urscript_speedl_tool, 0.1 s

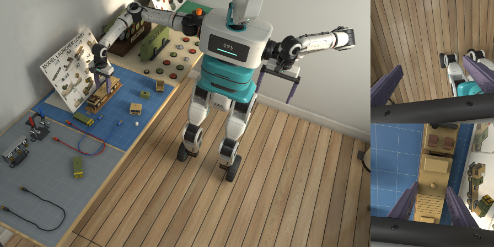R -344 1349 1461, 0 100 0, -91 0 41, 57. L 472 1008 1121, 0 100 0, -91 0 41, 128. Base. Camera 2191, 6 74 67, 100 -9 0

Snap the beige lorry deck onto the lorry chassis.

speedl(in_tool([0.000, 0.000, -0.010, 0.00, 0.00, 0.00]), a=5) # right
rq_move(160) # right
speedl(in_tool([0.000, 0.000, 0.000, 0.00, 0.00, 0.00]), a=5) # left
rq_move(0) # left
set_base([0.000, 0.000, 0.00])
